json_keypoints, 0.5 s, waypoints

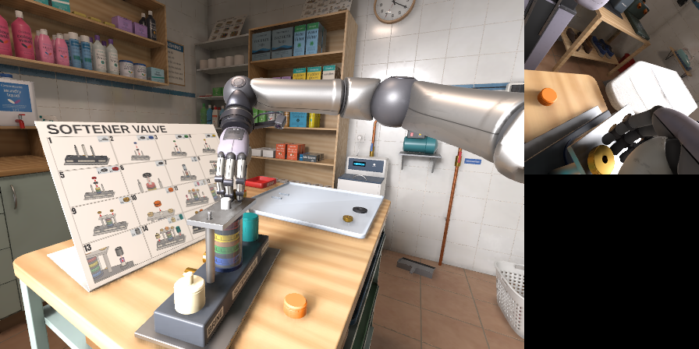R 489 -167 152, 0 -1 -100, -46 89 -1, 35, tips 13 16 104, 18 64 105, 3 63 106, -11 63 102. Base. Camera 229 191 271, 50 -84 -19, -86 -52 3
{"arm": {"points": [489.0, -166.2, 271.8, 501.8, -191.7, 152.1, 476.6, -142.6, 151.6], "thumb": [12.8, 15.6, 104.3], "index": [18.1, 63.6, 105.0], "middle": [2.8, 63.2, 105.5], "ring": [-10.8, 63.2, 101.9]}, "base": [0.0, 0.0, 0.000]}

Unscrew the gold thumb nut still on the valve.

{"arm": {"points": [488.9, -166.5, 272.1, 470.4, -187.5, 152.2, 506.2, -145.5, 152.0], "thumb": [13.0, 16.4, 104.4], "index": [18.0, 64.0, 105.9], "middle": [2.9, 63.3, 105.5], "ring": [-10.8, 62.6, 101.8]}, "base": [0.6, 0.6, 0.000]}
